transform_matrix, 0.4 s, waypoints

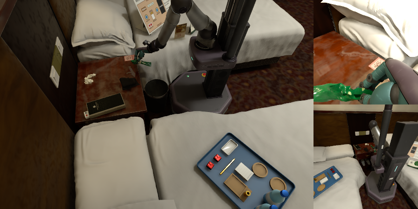R 532 -15 623, 51 35 -79, 55 -83 -2, 0, tips 14 38 124, 25 47 125, 6 49 125, -10 43 56, -22 42 51. Base. Camera 475 1063 1546, -5 -59 -80, -100 9 -1
matrix: 0.665 0.550 0.505 0.532 0.426 -0.835 0.349 -0.015 0.614 -0.017 -0.789 0.623; gripper: 0.000; thumb: 0.014 0.038 0.124; index: 0.025 0.047 0.125; middle: 0.006 0.049 0.125; ring: -0.010 0.043 0.056; little: -0.022 0.042 0.051
base: 0.000 0.000 0.000

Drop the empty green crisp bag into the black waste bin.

matrix: 0.377 0.782 0.495 0.415 0.455 -0.623 0.636 -0.052 0.806 -0.014 -0.591 0.519; thumb: 0.019 0.071 0.108; index: 0.018 0.032 0.117; middle: 0.005 0.033 0.116; ring: -0.010 0.043 0.055; little: -0.021 0.041 0.051
